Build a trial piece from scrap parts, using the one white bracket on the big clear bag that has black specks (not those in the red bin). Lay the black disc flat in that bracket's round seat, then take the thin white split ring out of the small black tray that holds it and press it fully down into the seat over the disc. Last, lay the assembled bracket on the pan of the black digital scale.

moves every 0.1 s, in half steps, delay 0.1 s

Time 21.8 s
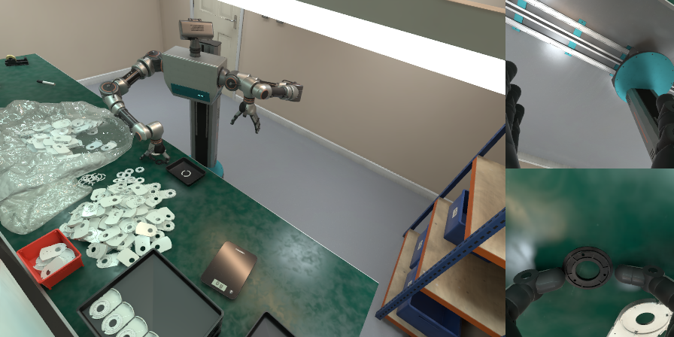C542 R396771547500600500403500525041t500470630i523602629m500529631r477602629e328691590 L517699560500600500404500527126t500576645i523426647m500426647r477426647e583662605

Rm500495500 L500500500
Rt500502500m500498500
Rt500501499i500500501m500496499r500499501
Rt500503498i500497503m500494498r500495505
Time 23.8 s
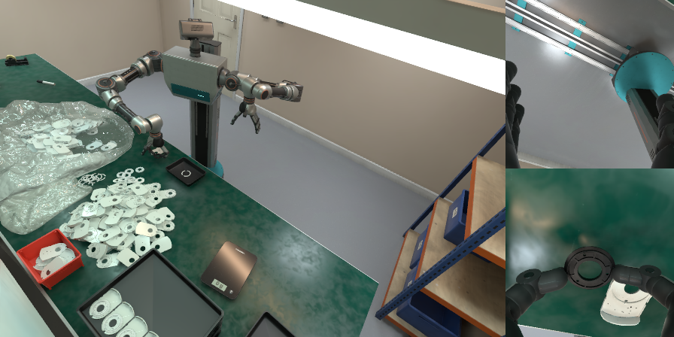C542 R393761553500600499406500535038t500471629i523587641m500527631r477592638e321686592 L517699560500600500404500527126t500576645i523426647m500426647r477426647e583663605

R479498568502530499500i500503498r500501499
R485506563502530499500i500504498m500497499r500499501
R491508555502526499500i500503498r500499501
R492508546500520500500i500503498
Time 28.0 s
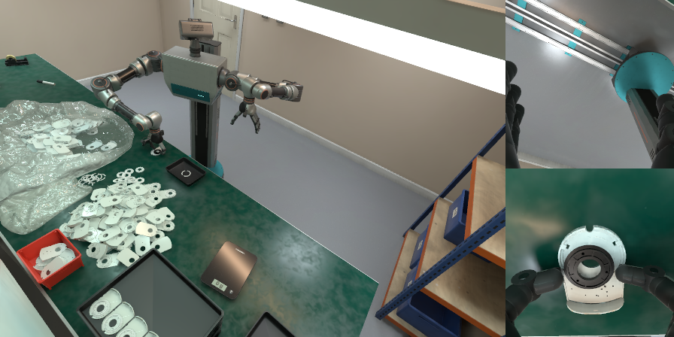C542 R388770569500600500418500557042t500469629i523602629m500529631r477602629e313690599 L517699560500600500404500527126t500576645i523426647m500426647r477426647e583662605

Rm500495500
Rm500495500
Rm500495500
Rm500495500
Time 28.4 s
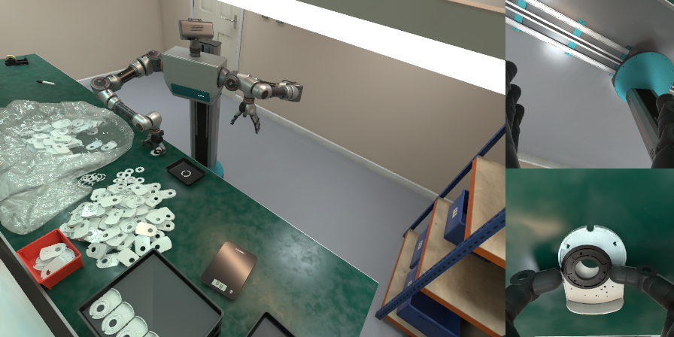C542 R388770569500600500418500557039t500466629i523602629m500523631r477602629e313690599 L517699560500600500404500527126t500576645i523426647m500426647r477426647e583662605

Rt500501500m500498499
Rt500504500i500497503m500496498r500496503
Rt500504499i500494505m500496497r500494505
Rt500505498i500494505m500495498r500494505
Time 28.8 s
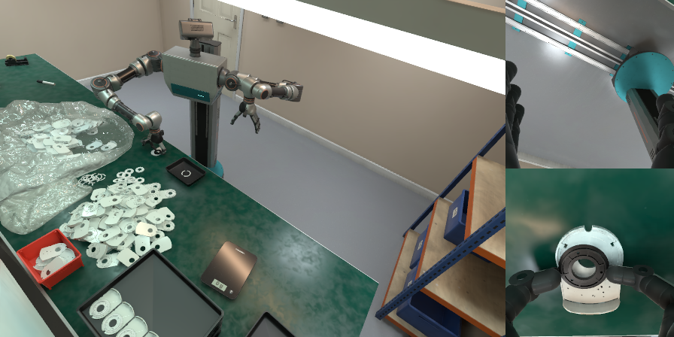C542 R388770569500600500418500557038t500466630i523601630m500522631r477600631e313690599 L517699560500600500404500527126t500576645i523426647m500426647r477426647e583662605

Ri500494505r500494505
Ri500494505r500494505
Rt500504498i500493505r500493505
Ri500493505r500494504
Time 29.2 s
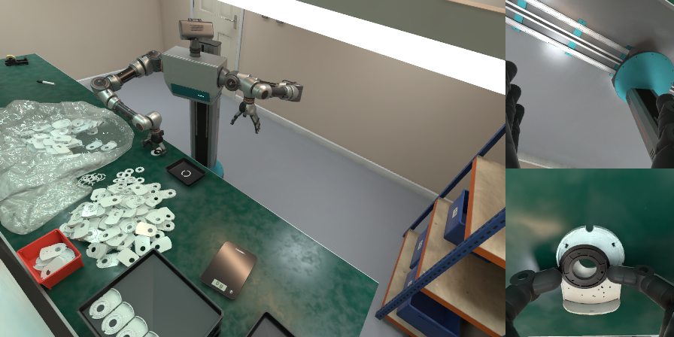C542 R388770569500600500418500557038t500466629i523594636m500523631r477594636e313690599 L517699560500600500404500527126t500576645i523426647m500426647r477426647e583662605

Rm500494497r500496503
Ri500495503r500495503
Rr500496502
Rr500498501
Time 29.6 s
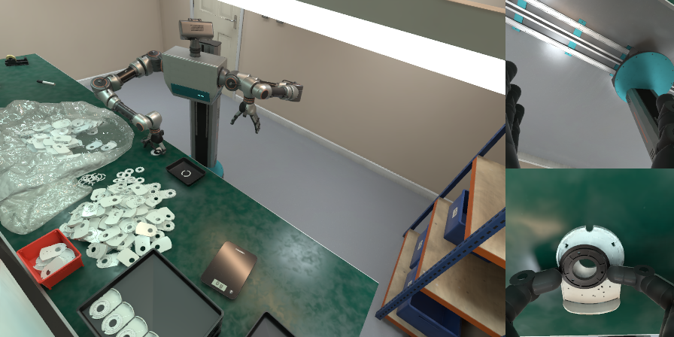C542 R388769569500600500418499557038t500466629i523591638m500522631r477591639e313690598 L517699560500600500404500527126t500576645i523426647m500426647r477426647e583662605

Ri500495503r500496503
Ri500494503r500494504
Rr500496503
Rt500504499i500494504r500499501
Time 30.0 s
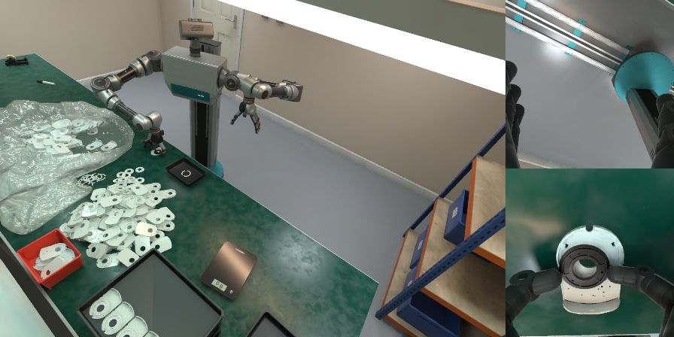C542 R388769569500600501418499557038t500466629i523589639m500522631r477590639e314690598 L517699560500600500404500527126t500576645i523426647m500426647r477426647e583662605

Ri500493504
Rr500501499
Ri500495503
Ri500494503
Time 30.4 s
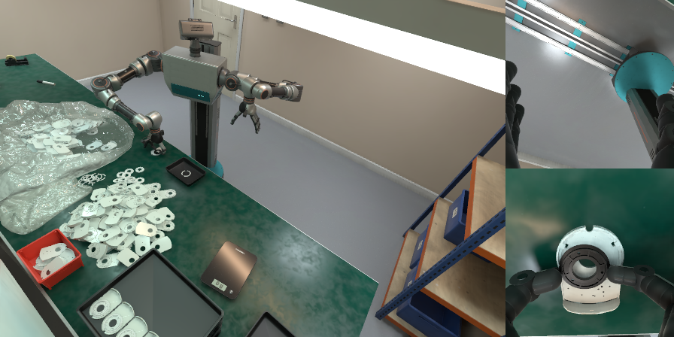C542 R388769569499600501418499557038t500466629i523589640m500522631r477590639e314690598 L517699560500600500404500527126t500576645i523426647m500426647r477426647e583662605

Rr500501499
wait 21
R499500498
R499496498
R496494495i500495503
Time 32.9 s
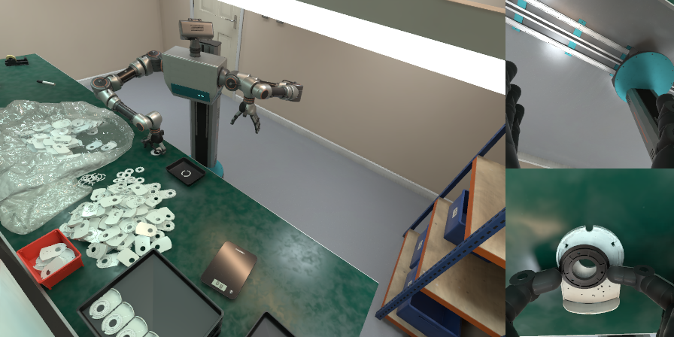C542 R388769569499600501418499557038t500466629i523587640m500522631r477589640e314690598 L517699560500600500404500527126t500576645i523426647m500426647r477426647e583662605

R493496492
R491500493
R493502494
R496504495
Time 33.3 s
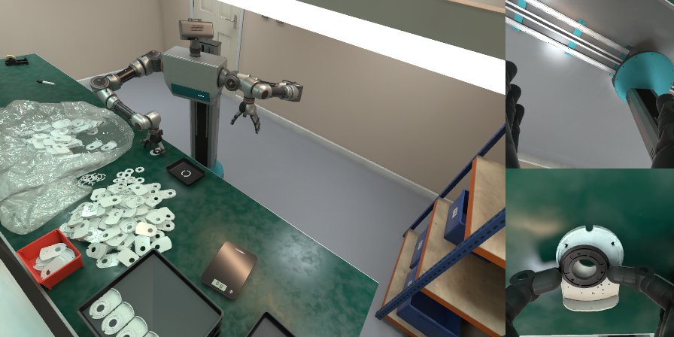C542 R387768568500600500418500557038t500466629i523583642m500522631r477587641e312689599 L517699560500600500404500527126t500576645i523426647m500426647r477426647e583662605

R497506499
hold
R499506498
hold
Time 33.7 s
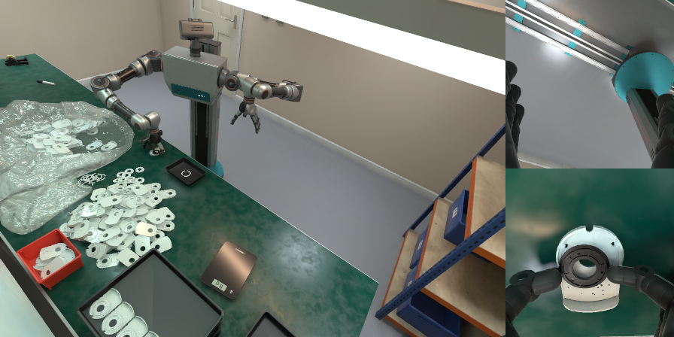C542 R386769568500600500418499557038t500466629i523584642m500522631r477587641e313689599 L517699560500600500404500527126t500576645i523426647m500426647r477426647e583662605

R498504501499498498500
hold
R497504499
hold
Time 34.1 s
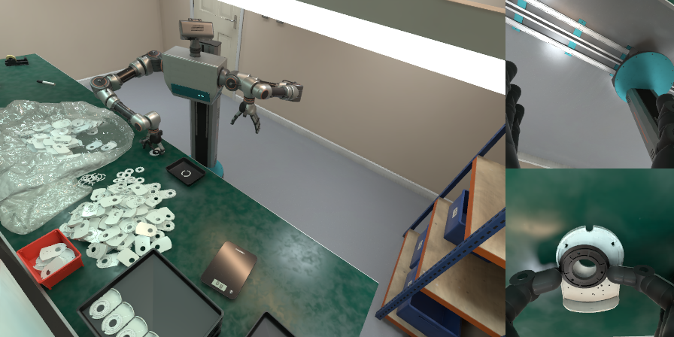C542 R386769568499600501418499557038t500466629i523584642m500522631r477587641e313689599 L517699560500600500404500527126t500576645i523426647m500426647r477426647e583662605

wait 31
Rt500502499i500499501m500497498r500502499
Rt500501500i500499500m500499500r500501500
Rt500499501i500499500m500501500
Rt500498503i500499500m500502500r500498501
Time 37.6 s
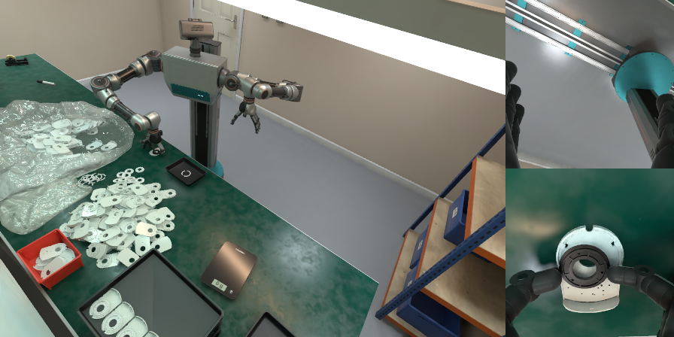C542 R386769568499600501418499557039t500466629i523584642m500523631r477588641e313689599 L517699560500600500404500527126t500576645i523426647m500426647r477426647e583662605

Ri500500501m500503500r500502499
Rt500497505m500504500r500503498
Ri500501500m500504500
Rt500500499i500501499r500499501
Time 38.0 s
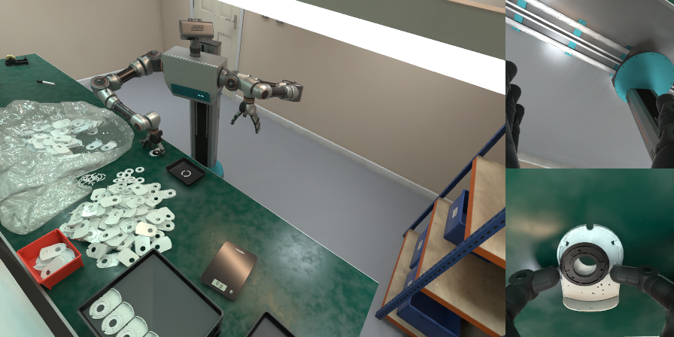C542 R386769568499600501418499557046t500463634i523585642m500526631r477590639e313689599 L517699560500600500404500527126t500576645i523426647m500426647r477426647e583662605

Rt500502497i500502499
Rt500504495i500501499
hold
Rr500498501
hold
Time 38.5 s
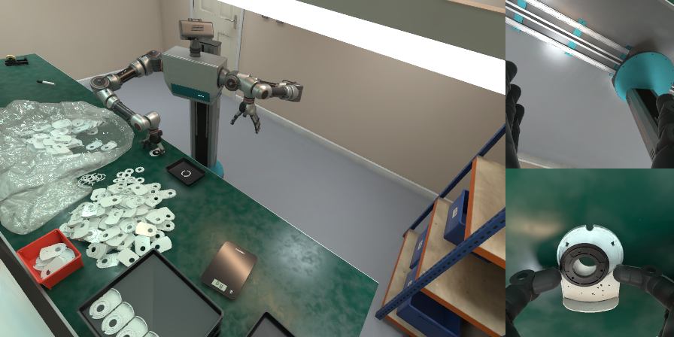C542 R386769568500600500418499557043t500467630i523586641m500528631r477589640e313689599 L517699560500600500404500527126t500576645i523426647m500426647r477426647e583662605

Rr500498501
hold
Rr500499501
hold
Rr500498502
Ri500499500
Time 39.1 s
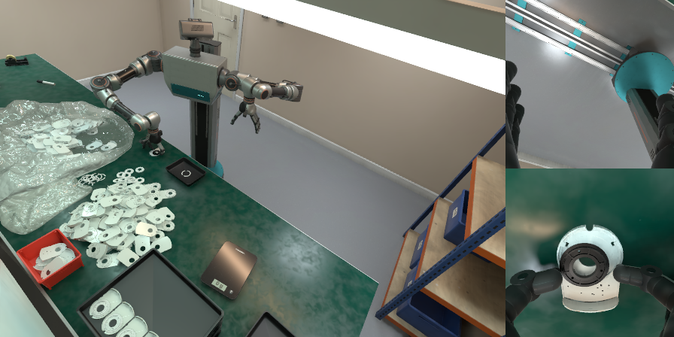C542 R386769568500600501418499557043t500467629i523586641m500528631r477588641e313689599 L517699560500600500404500527126t500576645i523426647m500426647r477426647e583662605

Rr500499500
Ri500499501r500500499
Ri500498501r500502498
Rr500504497
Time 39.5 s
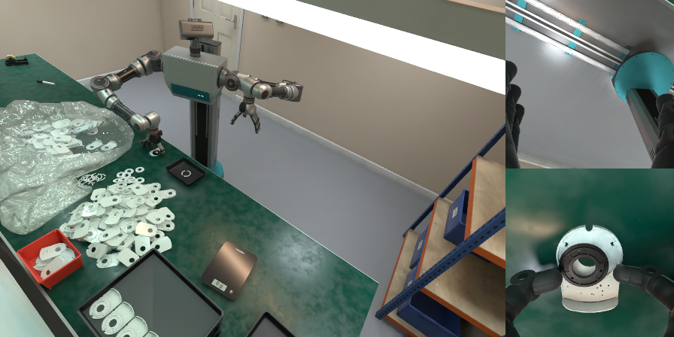C542 R386769568500600501418499557043t500467629i523586641m500528631r477589640e313689599 L517699560500600500404500527126t500576645i523426647m500426647r477426647e583662605

Ri500499501r500501499
Ri500498502r500502499
Rr500502499
Ri500498501r500498502
Ri500498501
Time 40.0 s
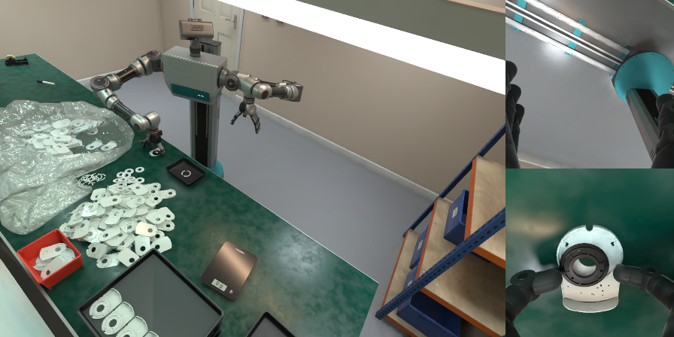C542 R386769568500600500418499557043t500467629i523586641m500528631r477592637e313689599 L517699560500600500404500527126t500576645i523426647m500426647r477426647e583662605

hold
hold
Rr500499501
hold
hold
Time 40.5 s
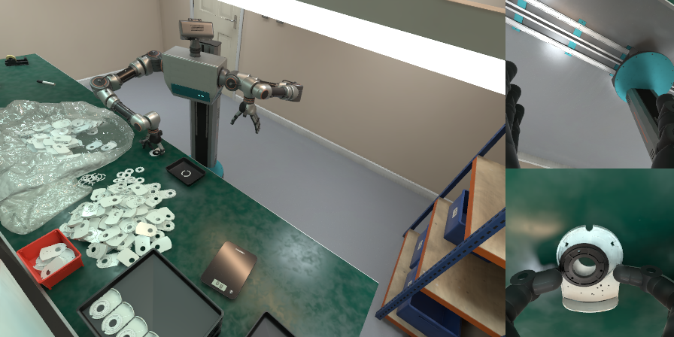C542 R386769568499600500418499557043t500467629i523585641m500528631r477589640e313689599 L517699560500600500404500527126t500576645i523426647m500426647r477426647e583662605

hold
Rr500498501
hold
Rr500498501
Rr500497502
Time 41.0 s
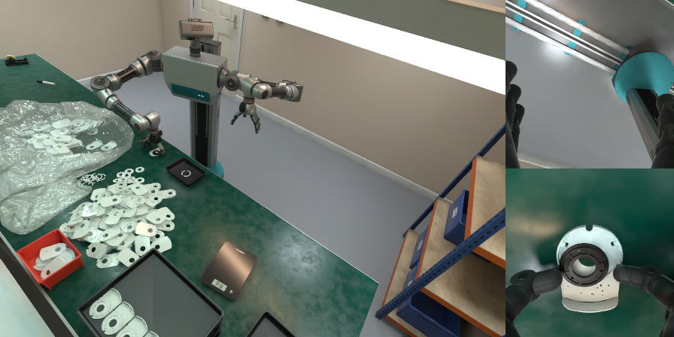C542 R386769568499600501418499557043t500467629i523585641m500528631r477588641e313689599 L517699560500600500404500527126t500576645i523426647m500426647r477426647e583662605

Rr500498501
Ri500498501r500498502
Rr500499501
Rr500498501
Rr500497502
Rr500498501
Rr500497502
Rr500498501
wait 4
R502502499r500498500
R504502499r500497501
R503498497r500496502
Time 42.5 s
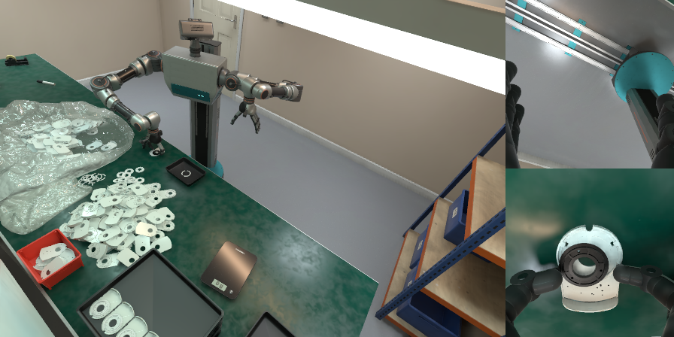C542 R386769568499600501418499557043t500467629i523585641m500528631r477587641e313689599 L517699560500600500404500527126t500576645i523426647m500426647r477426647e583662605

R503492497i500497502r500496503
R505488502r500494504
R508488510i500505497m500503500r500503499
R513492517t500499500i500512492m500505500r500512493
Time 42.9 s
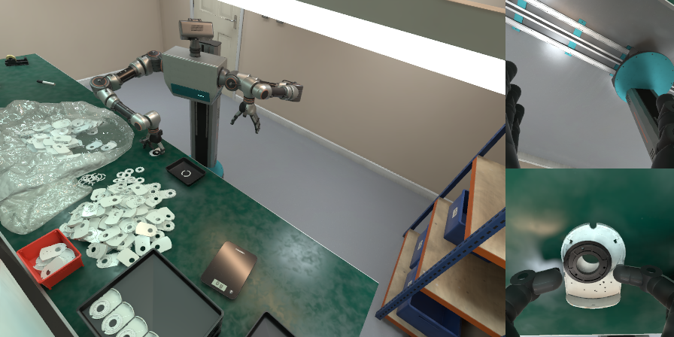C542 R387767568500600500418500557043t500467629i523583643m500528631r477583644e313689599 L517699560500600500404500527126t500576645i523426647m500426647r477426647e583662605

R513496518i500513491m500504501r500512492
R512500515t500499501i500512492r500513490
R505500509i500508494
R501500502i500506496
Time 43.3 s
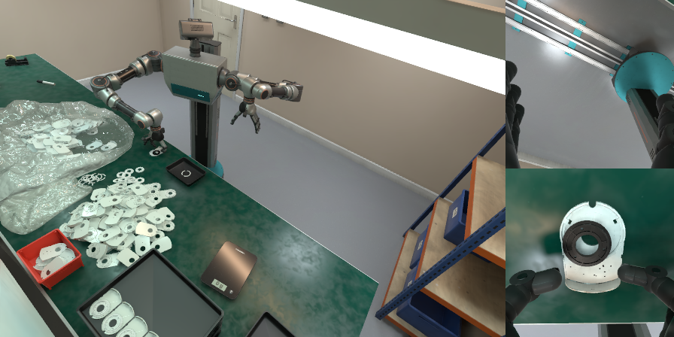C542 R390766571500600500418500557049t500466629i523599633m500532632r477595635e314689598 L517699560500600500404500527126t500576645i523426647m500426647r477426647e583662605

hold
Ri500503497r500504497
R500502500500502500500t500505499i500502498m500495499
R503504501500504500500t500511499m500490499
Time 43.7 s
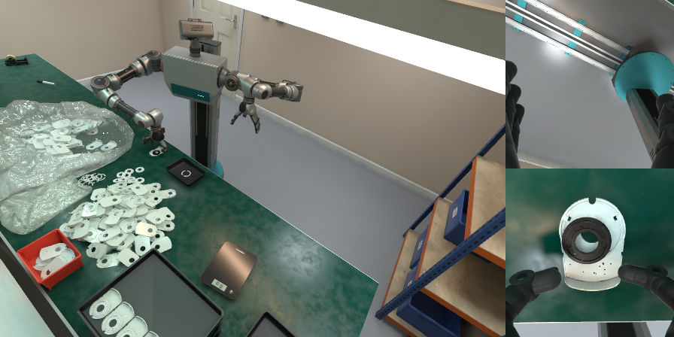C542 R390766571500600500418500557049t500466630i523602630m500532632r477601631e314689598 L517699560500600500404500527126t500576645i523426647m500426647r477426647e583662605

R505504502500506500500t500511499m500489499
R505506502500506500500t500507499
R503506501500506500500t500504500m500494500
R503506501500506500500t500502500m500496500
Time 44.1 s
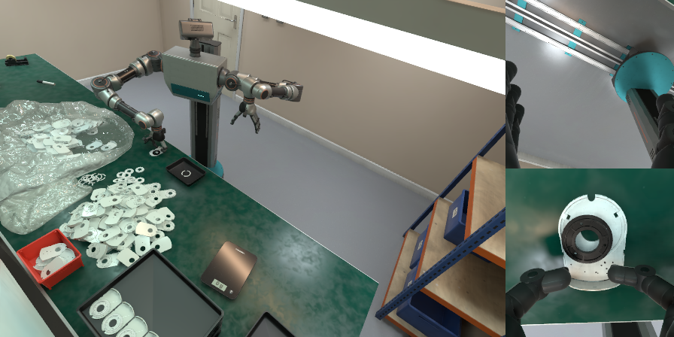C542 R391767572500600500420500560028t500475629i523603629m500522631r477602629e314690598 L517699560500600500404500527126t500576645i523426647m500426647r477426647e583662605

R503506501500506500500t500502500
R501506502t500503500
R501506502t500500499m500498499
R500506500t500504497i500497503m500492496r500497503
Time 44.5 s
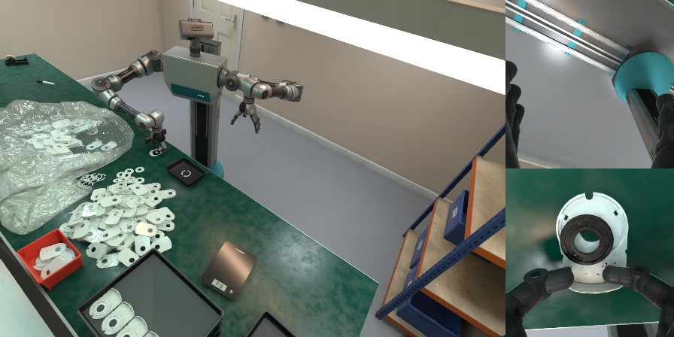C542 R391769572500600500422500563023t500478630i523603629m500518631r477603629e315691598 L517699560500600500404500527126t500576645i523426647m500426647r477426647e583662605

Rt500500499i500500501m500499500r500500499
R496502500t500504498i500498502m500495498r500498502
R493502498t500501501i500501499m500504502r500501499
R492500496r500503497
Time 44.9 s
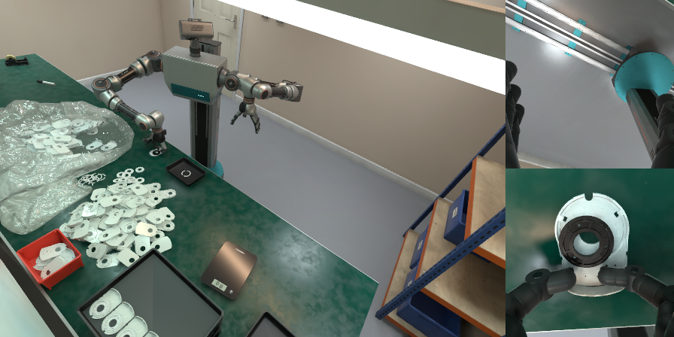C542 R390769572500600500422500563016t500480628i523601631m500514629r477600632e314691598 L517699560500600500404500527126t500576645i523426647m500426647r477426647e583662605

R492500496r500503497
R492500496
R492500496r500503497
R495500498
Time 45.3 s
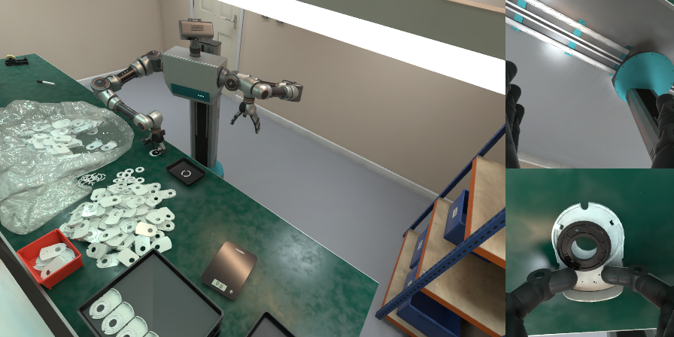C542 R389769571500600500422500563020t500480629i523601630m500518631r477600631e313691599 L517699560500600500404500527126t500576645i523426647m500426647r477426647e583662605

R497500497
R497500499
hold
hold
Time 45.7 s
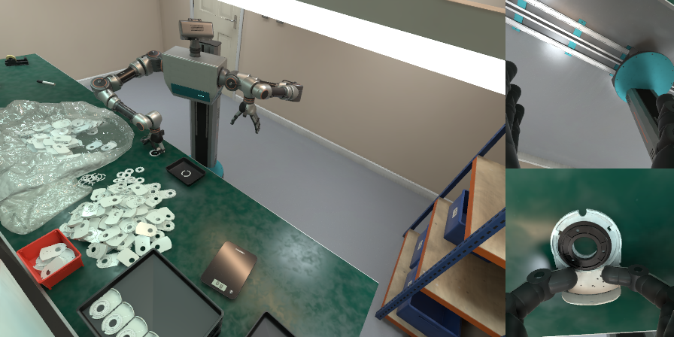C542 R388769571500600500422500563020t500480629i523601630m500518631r477600631e313691599 L517699560500600500404500527126t500576645i523426647m500426647r477426647e583662605

R497500499
R496500500
hold
hold
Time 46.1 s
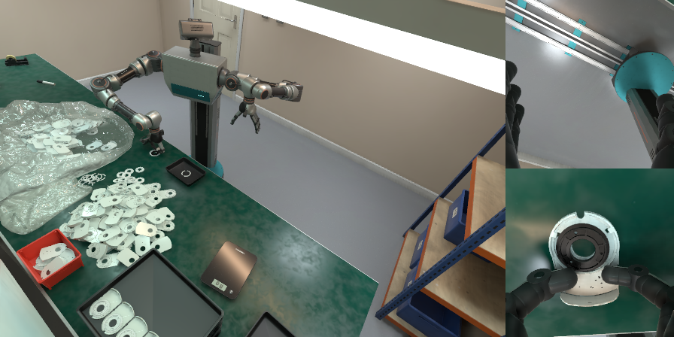C542 R387769570500600500422500563020t500480629i523601630m500518631r477600631e312691600 L517699560500600500404500527126t500576645i523426647m500426647r477426647e583662605

hold
R497502499
R495502498
R495500498
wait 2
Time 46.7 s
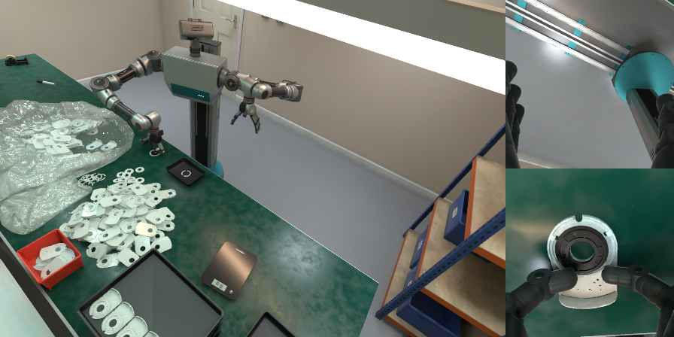C542 R387769570500600500422500563020t500480629i523601630m500518631r477600631e312690600 L517699560500600500404500527126t500576645i523426647m500426647r477426647e583662605

hold
R498500501
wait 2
R500498500
R500492500
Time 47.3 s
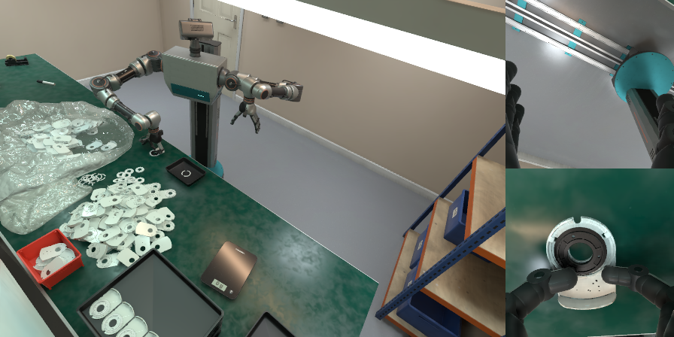C542 R386769570500600500422500563020t500480629i523601630m500518631r477600631e312690600 L517699560500600500404500527126t500576645i523426647m500426647r477426647e583662605

R499486498
R500480496
R504476492
R505478490
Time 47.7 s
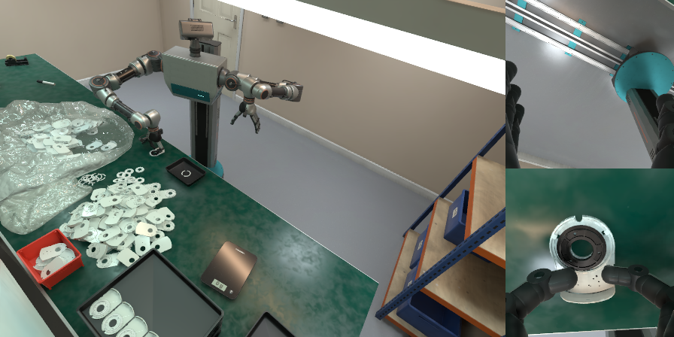C542 R386766570500600500422500563020t500480629i523601630m500518631r477600631e311688600 L517699560500600500404500527126t500576645i523426647m500426647r477426647e583662605

R505484492
R504492494
hold
R500500500
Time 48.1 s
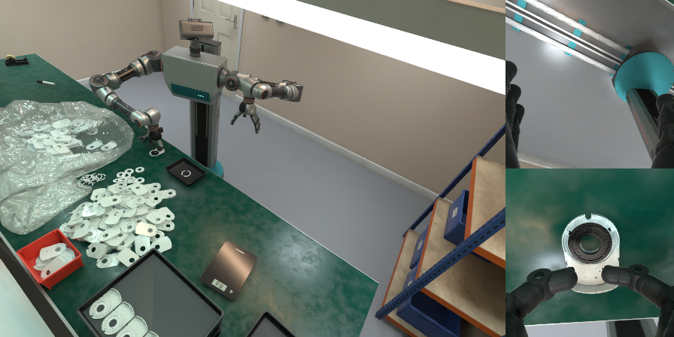C542 R387763568500600500422500563020t500480629i523601630m500518631r477600631e312687599 L517699560500600500404500527126t500576645i523426647m500426647r477426647e583662605

hold
hold
R501508508504500505500
R501518515505500509500
R504522511505500507500
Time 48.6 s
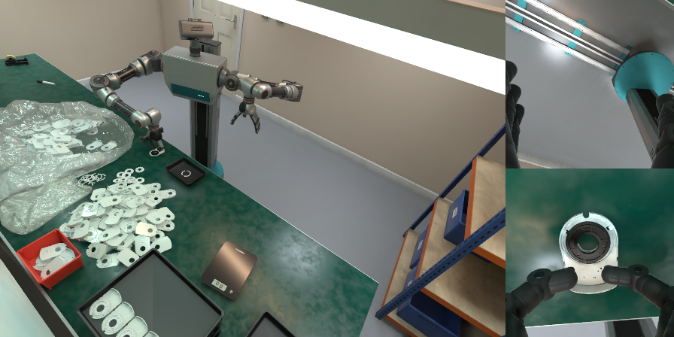C542 R387765570497600502422496563020t500480629i523601630m500518631r477600631e314688598 L517699560500600500404500527126t500576645i523426647m500426647r477426647e583662605

R504522505
R503518501
R502514499
R499508498
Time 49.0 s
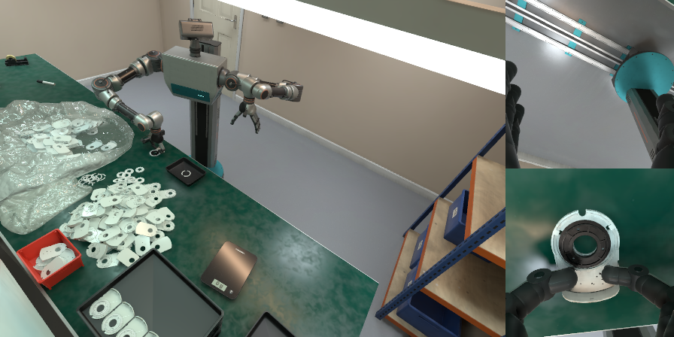C542 R388769570496600503422495563020t500480629i523601630m500518631r477600631e315690597 L517699560500600500404500527126t500576645i523426647m500426647r477426647e583662605

R497504499
R496502500
R496502500
R496500500
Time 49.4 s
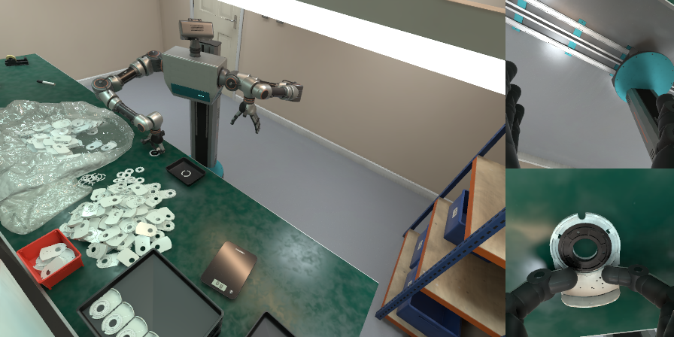C542 R387769570496600503422495563020t500480629i523601630m500518631r477600631e315690598 L517699560500600500404500527126t500576645i523426647m500426647r477426647e583662605

hold
hold
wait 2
R500486500
R500468500
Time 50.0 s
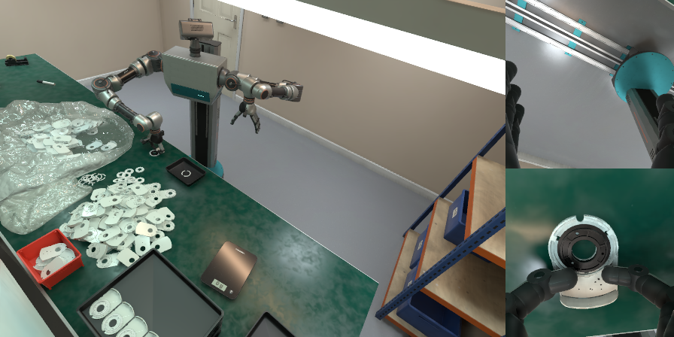C542 R387769570496600503422495563020t500480629i523601630m500518631r477600631e314690598 L517699560500600500404500527126t500576645i523426647m500426647r477426647e583662605

R503448497e496466495
R510440492
R533450473
R555466452499498498500
